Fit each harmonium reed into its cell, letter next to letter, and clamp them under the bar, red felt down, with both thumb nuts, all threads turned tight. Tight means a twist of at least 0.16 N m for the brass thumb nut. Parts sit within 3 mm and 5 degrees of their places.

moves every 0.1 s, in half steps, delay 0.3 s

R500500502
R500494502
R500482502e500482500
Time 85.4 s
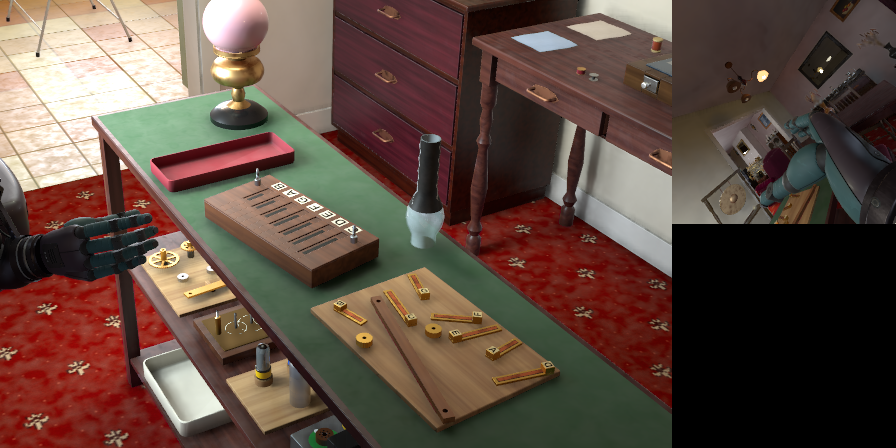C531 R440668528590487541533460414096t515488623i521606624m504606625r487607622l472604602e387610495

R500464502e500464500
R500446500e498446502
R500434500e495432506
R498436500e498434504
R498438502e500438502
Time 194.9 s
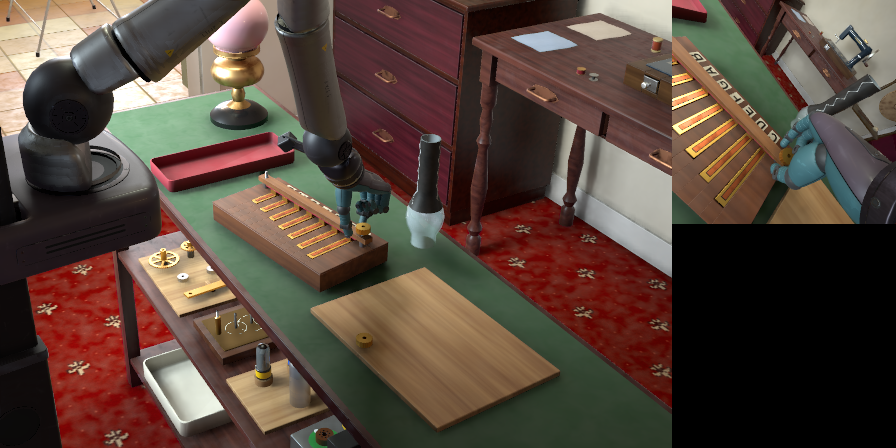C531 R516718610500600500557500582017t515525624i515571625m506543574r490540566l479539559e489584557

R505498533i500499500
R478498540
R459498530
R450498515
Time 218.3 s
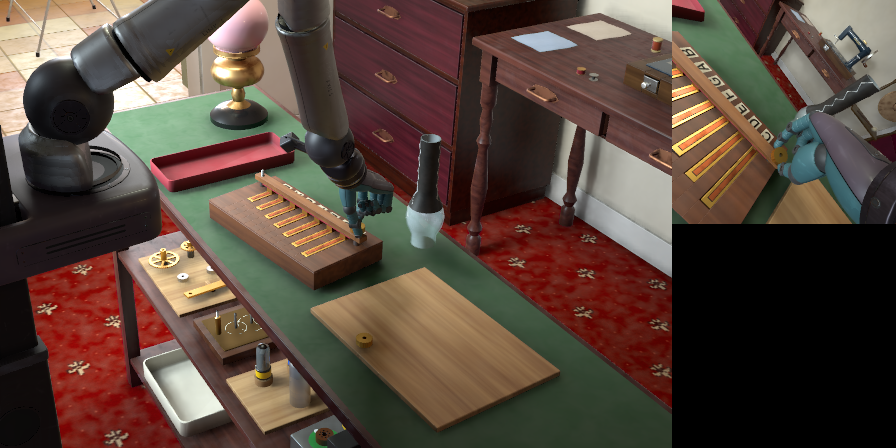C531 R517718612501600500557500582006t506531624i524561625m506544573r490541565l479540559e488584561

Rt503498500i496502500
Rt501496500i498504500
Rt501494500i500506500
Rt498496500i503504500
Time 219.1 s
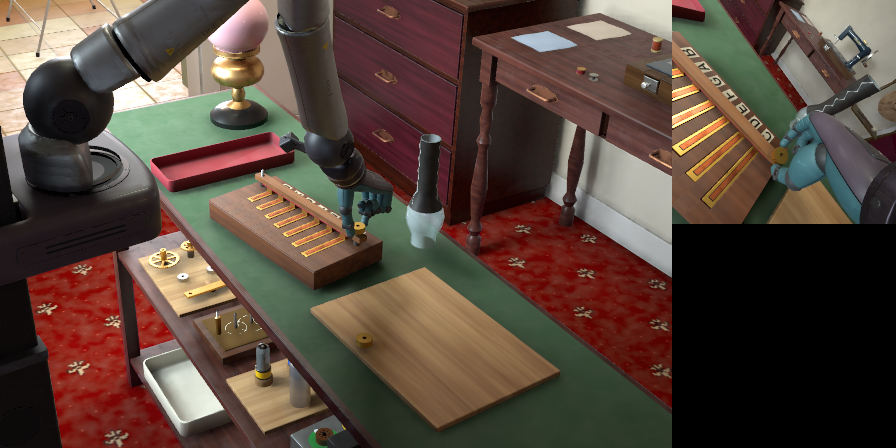C531 R517718612500600500557500582018t514524624i517569625m506544573r490541565l479540559e488584561

Rt500510500i501491499
Rt508512499i495488497
Rt510513498i492487496
Rt510506499i495492497
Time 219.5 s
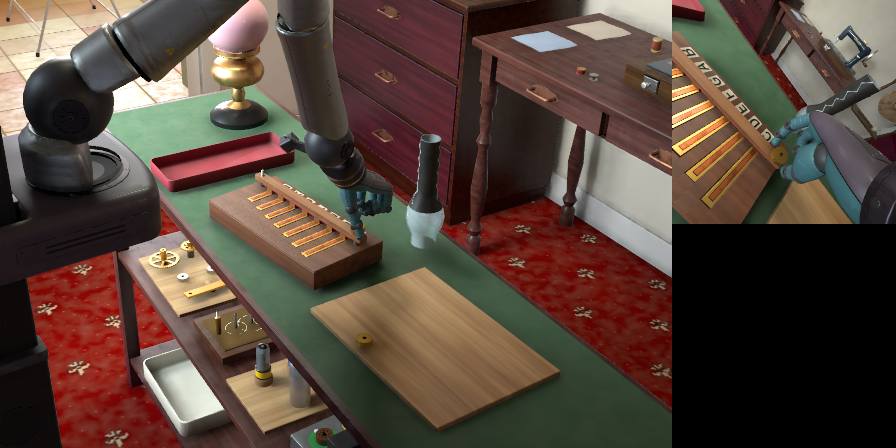C531 R517718612500600500557500582007t498530624i532561625m506544573r490541565l479540559e488584561

Ri495493497
Rt511505499i495493497
Rt511506498i494494497
Rt511507498i493493497
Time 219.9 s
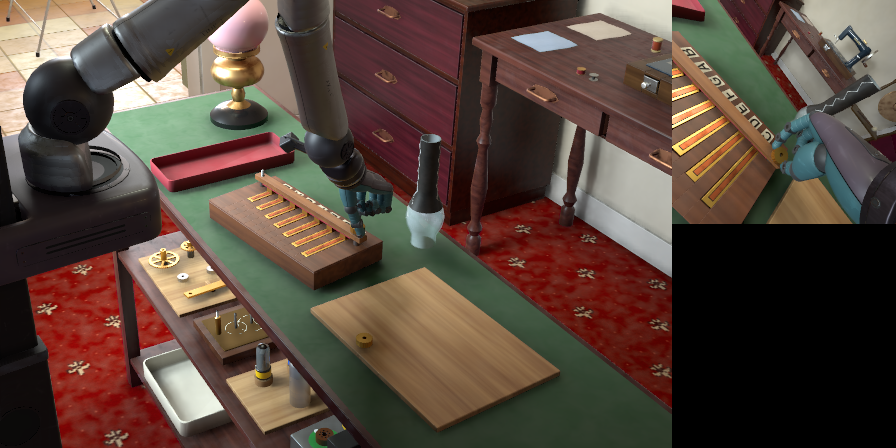C531 R517718612500600500557500582000t502535624i528557625m506544573r490541565l479540559e488584561

Rt511508497i493492496
Rt511510497
Rt510511496i496491496
Rt509512497i498490497
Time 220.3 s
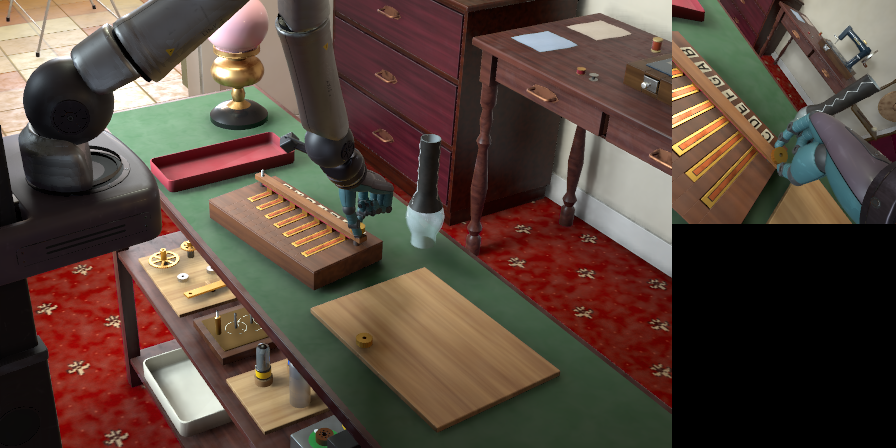C531 R517718612501600500557500582007t507531624i523561625m506544573r490541565l479540559e488584561

Rt503497500i497504500
Rt501494500i498506500
Ri500506500
Rt494497500i505503500
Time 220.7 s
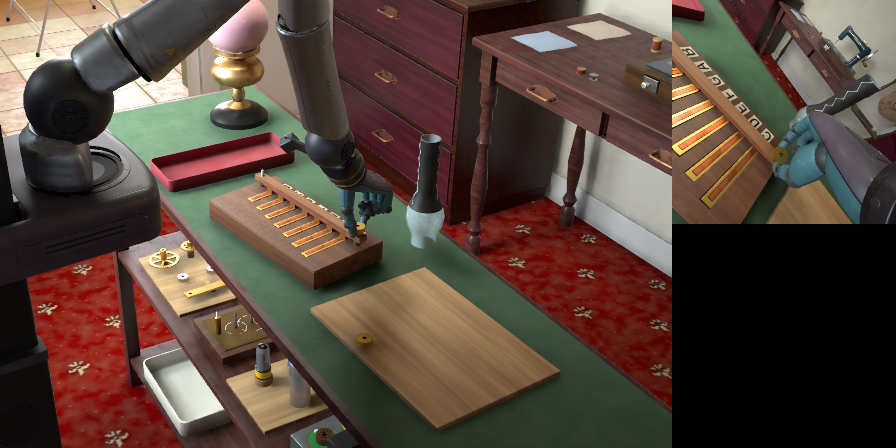C531 R517718612501600500557500582010t514528624i516563625m506544573r490541565l479540559e488584561

Rt488502500i512499500
Rt485507500i515494500
Rt488509500i511492500
Rt496509500i504491500
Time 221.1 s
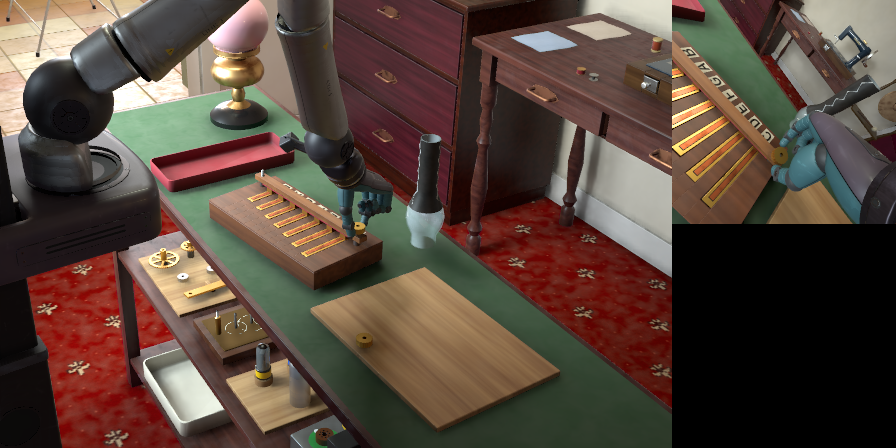C531 R517718612500600500557500582018t512523624i518569625m506544573r490541565l479540559e488584561

Rt505511499i497489498
Rt510513499i493487497
Rt511507499i494491497
hold
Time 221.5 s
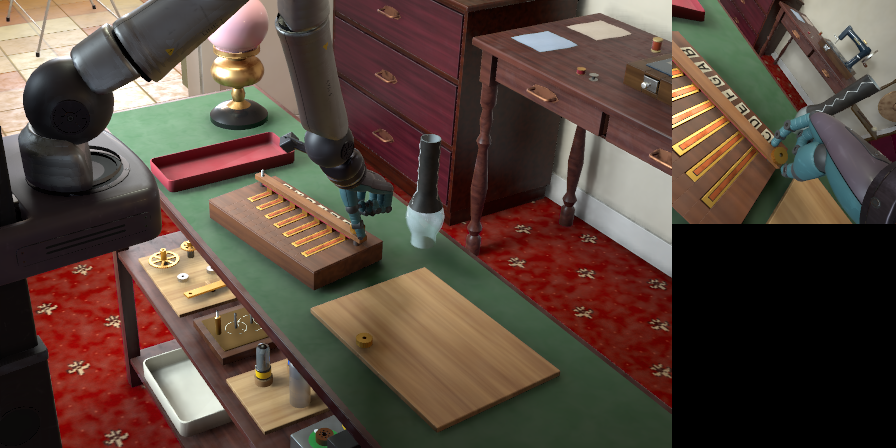C531 R517718612500600500557500582004t499532624i531560625m506544573r490541565l479540559e488584561

Rt510506499i494493497
Rt511506498
Rt512507498i494493496
Rt512508497i494492496
